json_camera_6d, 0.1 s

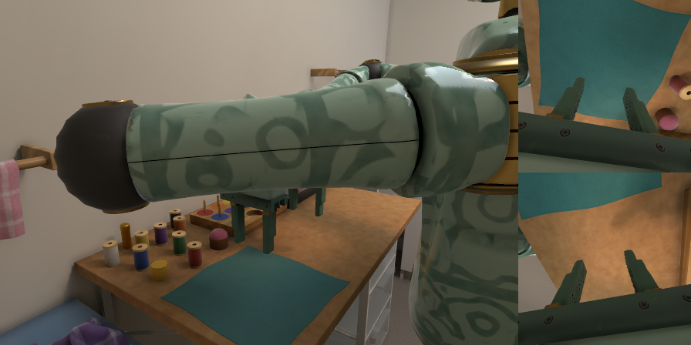R 105 76 761, 1 96 27, -80 -15 58, 53. L -10 120 606, 1 96 27, -79 -16 59, 54. Base. Camera 1238, -1 -96 -26
{"right": {"position": [0.105, 0.076, 0.761], "rotation": [-0.599, 0.220, -0.770, -0.800, -0.153, 0.580], "gripper": 0.053}, "left": {"position": [-0.010, 0.120, 0.606], "rotation": [-0.608, 0.223, -0.762, -0.793, -0.156, 0.588], "gripper": 0.054}, "base": [0.000, 0.000, 0.000]}

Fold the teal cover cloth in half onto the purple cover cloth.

{"right": {"position": [0.105, 0.076, 0.761], "rotation": [-0.599, 0.220, -0.770, -0.800, -0.153, 0.580], "gripper": 0.053}, "left": {"position": [-0.010, 0.120, 0.606], "rotation": [-0.608, 0.222, -0.762, -0.793, -0.155, 0.588], "gripper": 0.054}, "base": [0.000, 0.038, 0.000]}
